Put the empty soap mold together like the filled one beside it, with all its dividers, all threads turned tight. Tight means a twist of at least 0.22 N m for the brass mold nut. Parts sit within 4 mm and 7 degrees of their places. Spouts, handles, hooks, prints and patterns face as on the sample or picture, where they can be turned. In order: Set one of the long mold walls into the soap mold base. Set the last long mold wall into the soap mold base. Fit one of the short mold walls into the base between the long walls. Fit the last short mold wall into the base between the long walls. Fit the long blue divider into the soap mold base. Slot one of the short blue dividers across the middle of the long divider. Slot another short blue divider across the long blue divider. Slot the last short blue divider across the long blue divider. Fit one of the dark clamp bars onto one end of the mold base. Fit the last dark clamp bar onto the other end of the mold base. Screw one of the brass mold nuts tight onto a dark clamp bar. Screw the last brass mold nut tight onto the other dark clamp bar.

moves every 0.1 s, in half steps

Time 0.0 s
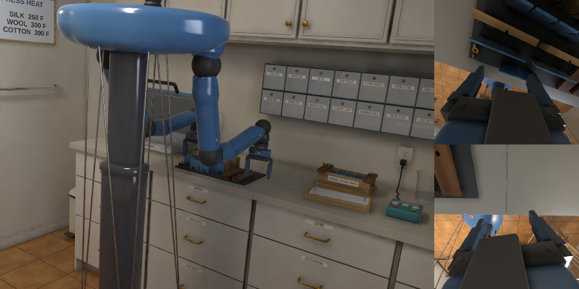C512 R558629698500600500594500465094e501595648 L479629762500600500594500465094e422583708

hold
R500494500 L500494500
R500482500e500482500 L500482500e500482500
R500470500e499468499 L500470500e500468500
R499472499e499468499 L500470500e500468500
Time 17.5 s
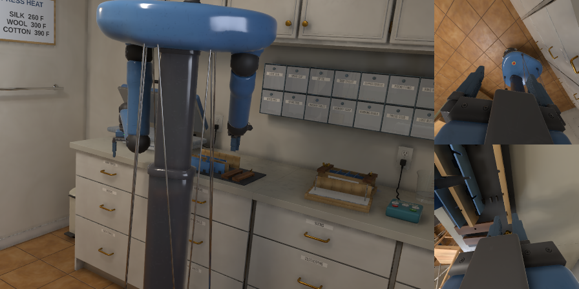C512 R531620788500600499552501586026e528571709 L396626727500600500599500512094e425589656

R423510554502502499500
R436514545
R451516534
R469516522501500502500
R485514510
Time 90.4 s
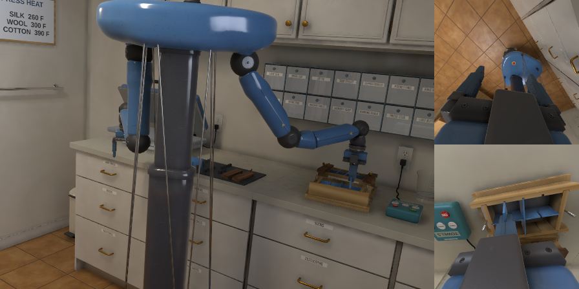C512 R659618676500600500410500543003e581572662 L397626727500600500599500512094e425589656

R498510501
R498508501
R500504500
hold
hold
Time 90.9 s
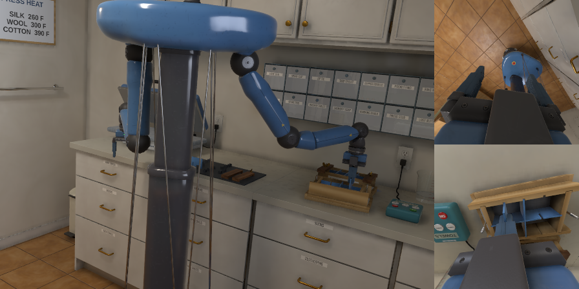C512 R659620676500600500410500543003e581572662 L396626727500600500599500512094e425589656

R500516500
R500530500
R499536498
R500534500
R500532500
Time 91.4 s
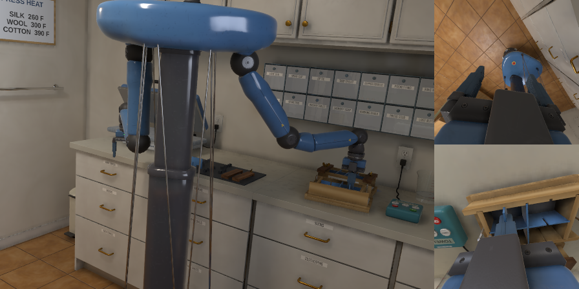C512 R659627676500600500410500543003e580572662 L397626727500600500599500512094e425589656

R498528501
R497520500
R500512500
hold
hold
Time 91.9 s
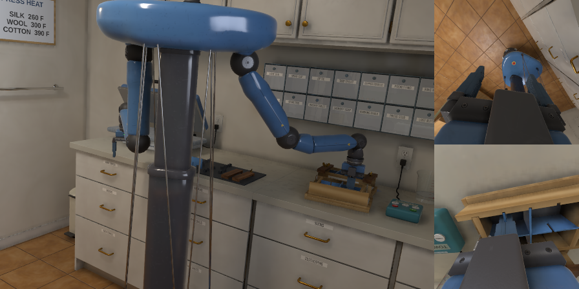C512 R659632676500600500410500543003e580572662 L396626727500600500599500512094e425589656

hold
hold
R500502500500500500513
hold
hold
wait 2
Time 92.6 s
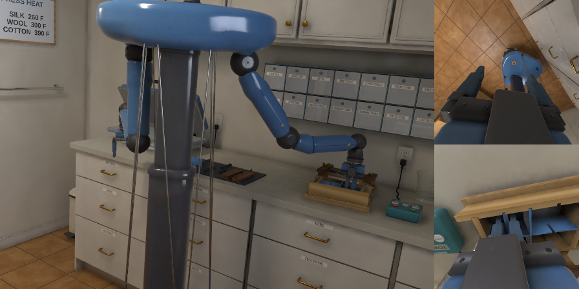C512 R659632676500600500410500543016e580572662 L397626727500600500599500512094e425589656

hold
R499496498
R499484498
R498472501500496500500
R492458506500492500500
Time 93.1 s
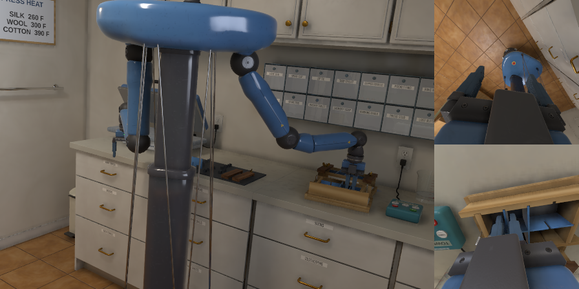C512 R658628676500600500409500541016e580573662 L396626727500600500599500512094e425589656

R478448513502488499500
R452450526500484497500
R430458539501480494500
R414472548501478494500
R407482552501478494500
